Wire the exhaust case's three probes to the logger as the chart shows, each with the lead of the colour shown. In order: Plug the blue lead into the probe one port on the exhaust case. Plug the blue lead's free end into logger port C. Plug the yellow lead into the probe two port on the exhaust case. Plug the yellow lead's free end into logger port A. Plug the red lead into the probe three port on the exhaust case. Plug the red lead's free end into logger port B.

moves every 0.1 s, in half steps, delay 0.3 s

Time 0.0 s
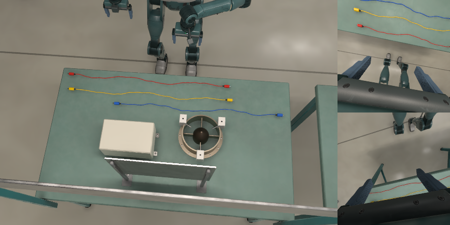C569 R425856524501600501599499488110e377786579 L511842472499600499401500512110e575805509

hold
B504502497
B514506489
B528511479
B541516470
B550520462
B555522458
B556522458
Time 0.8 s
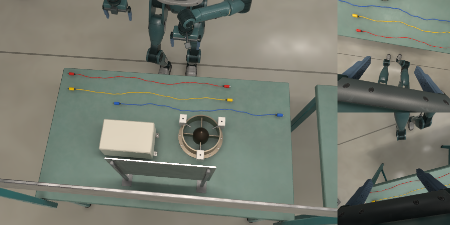C569 R424856519501600500599499483110e378786577 L508841464499600499401500517110e574805501

B552520461
B545518466
B534514474
B520508484
B507503494
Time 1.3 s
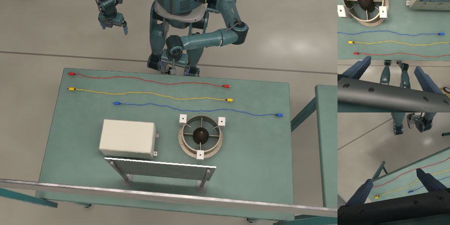C569 R420856500501600501595499469110e383786566 L494842434499600500405500531110e565805462

hold
hold
hold
hold
hold
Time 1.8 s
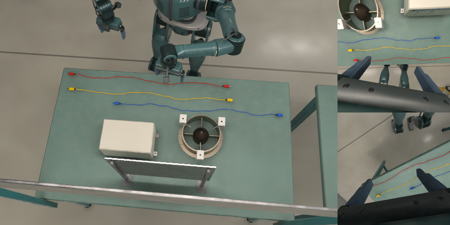C569 R418856496501600500594499465110e384786561 L490842427499600499406500535110e560805448

hold
hold
L501502497500498500500
L503502497500494500500
L507504492500488500500
L510508489497482499500
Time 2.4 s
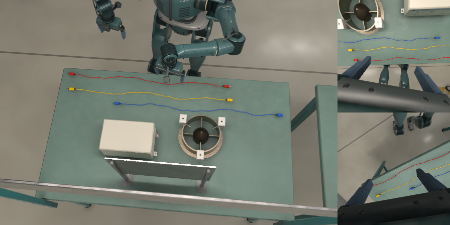C569 R418856496501600500594499465110e384786561 L490842427499600499406500535110e560805448

L515512484497476499500
L518514481497472499500
L520514477497466499500
L524516476497460499500e514514498
L530520473495456498500e518520496
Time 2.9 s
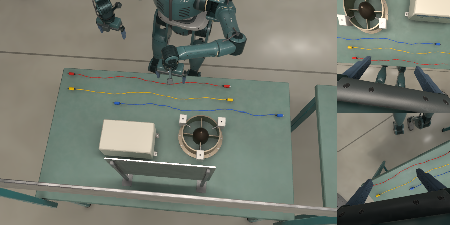C569 R418856496501600500594499465110e384786561 L493844424500600498402500520110e563806448

L534524469495450498500e521518497
L538526467495446498500
L540528466493442499500
L544530467492438497500
L550532466492432497500
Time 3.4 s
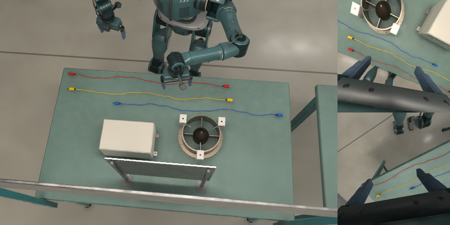C569 R418856496501600500594499465110e384786561 L499848417502600495401501484110e566809447

L554534464490428498500
L558534464488426499500e532524503
L562536467488424499500
L566540467486422498500
L571540468484420499500
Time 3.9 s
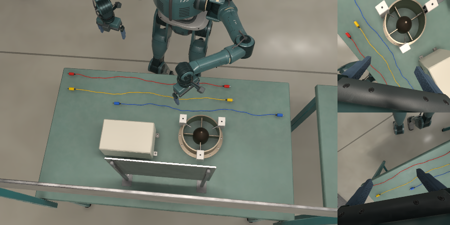C569 R418856496501600500594499465110e384786561 L512857408508599491428500431110e573813448

L575540472484418499500
L576540474481416498500
L580542477479416497500
L581542480479416497500
L585540483477416497500
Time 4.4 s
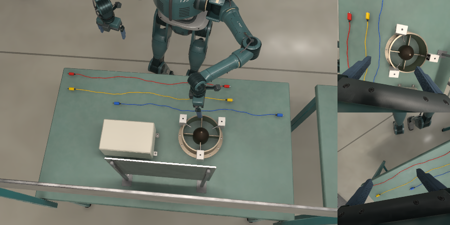C569 R418856496501600500594499465110e384786561 L532868398517598487499487401110e584819450

L586542487474416496500
L586540491472418497500
L588538495472420495500
L590538499472420495500
L587536502469422494500
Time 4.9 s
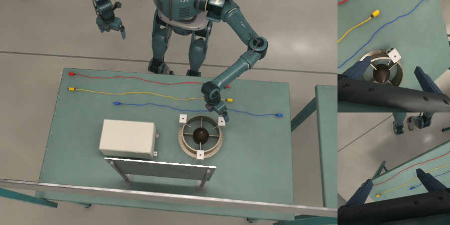C569 R418856496501600500594499465110e384786561 L552878394529595486562470427110e591824453

L586534505467426495500
L583532508466430493500
L582528511466432493500
L580528512466436493500e526508519
L577524513466438493500e524506520
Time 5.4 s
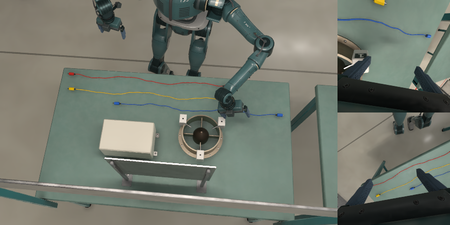C569 R418856496501600500594499465110e384786561 L578889393544589486590456503110e602830459

L574522517468442493500e522506519
L570520518468446493500e523508520
L566518518468450493500e520506519
L562516520470454492500
L557514520470458492500
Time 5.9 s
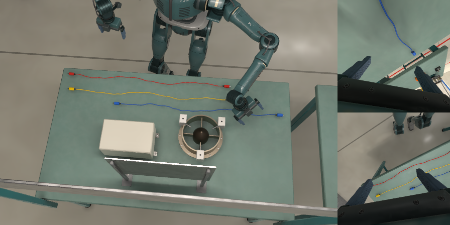C569 R418856496501600501594499465110e384786561 L596895396555583489571461558110e607832463

L553514520473462493500
L548510518475466494500
L542508516477470493500
L535508515480474494500
L531506514482478495500
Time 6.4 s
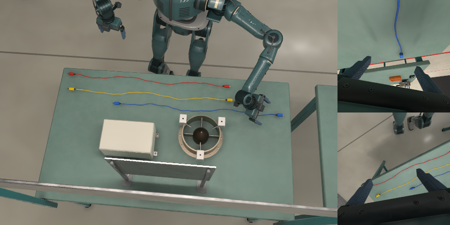C569 R418856496501600500594499465110e384786561 L612899401564576491538479590110e612834469

L527504512485482496500
L521504508488486497500
L516502506490490498500
L511502504493494499500
L503502503497496499500
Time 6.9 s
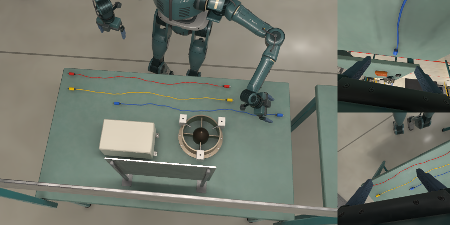C569 R418856496501600500594499465110e384786561 L622901405569572493515495599110e615835472

L501500502
hold
L500500500
hold
L502504499500500500460
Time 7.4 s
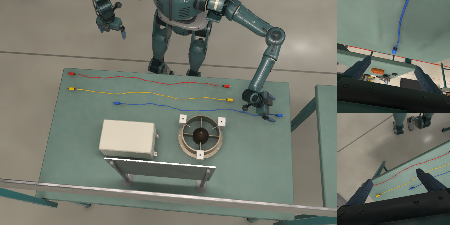C569 R418856496501600500594499465110e384786561 L625902406570571494509500600110e616835473

L508510498500500500460
L519518498500500500460
L531528497
L540538495
L541542494
L536540497500500500460e494506492
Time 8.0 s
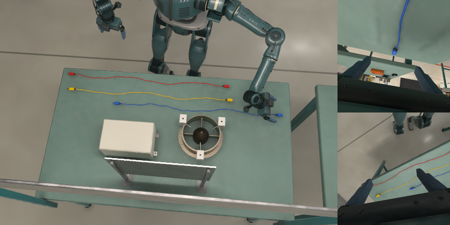C569 R418856496501600500594499465110e384786561 L627905406570571494509500600110e616836473

L525536497500500500460e491504491
L516526497498500501460
L509522500500500500464
L506518499
L502512499
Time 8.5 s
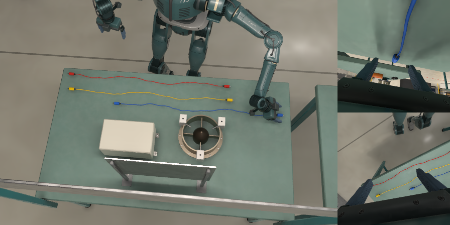C569 R418856496501600500594499465110e384787561 L636915404570571494509500600067e614838471

L500506500
L500502500
hold
hold
L500500500500500500460
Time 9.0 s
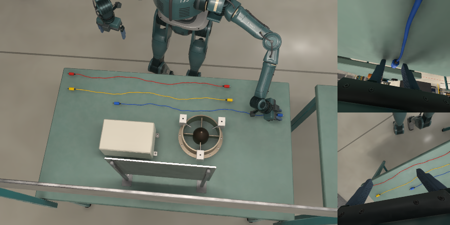C569 R418856496501600500594499465110e384787561 L637918404570571494509500600040e613839470

hold
hold
hold
hold
hold
hold
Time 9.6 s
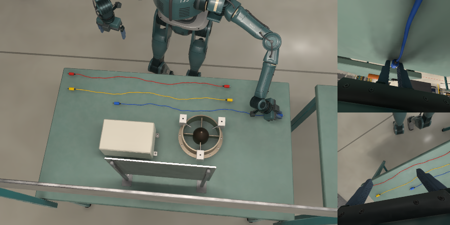C569 R418856496501600500594499465110e384787561 L637918404570571494509500600015e613839470

L500492500
L500480500
L500460500
L500444500
L500434500
L500434500500500500500
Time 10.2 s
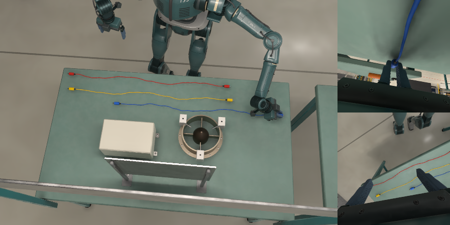C569 R418856496501600501594499465110e384787561 L637914404571571494509500600014e614838471

L500446500
L501464502
L500482500
L500494500
hold
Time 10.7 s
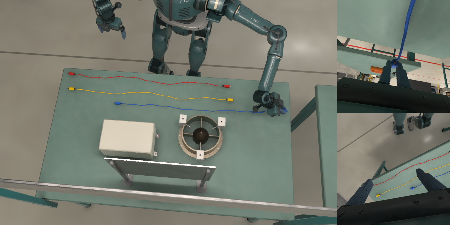C569 R418856496501600500594499465110e384787561 L637899405570571493509500600014e618834476

L500500500
hold
L495500498499500503500
L488498497501500506500
L476496496501500513500
L466494493502500519500
L454494490503500525500
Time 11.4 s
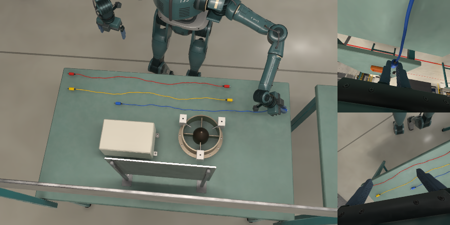C569 R418856496501600500594499465110e384787561 L637898404570571493509500600014e618834476

L445492490503500531500
L439490486502500534500
L434488486501500537500
L432488487502500539500
L432488487504500538500
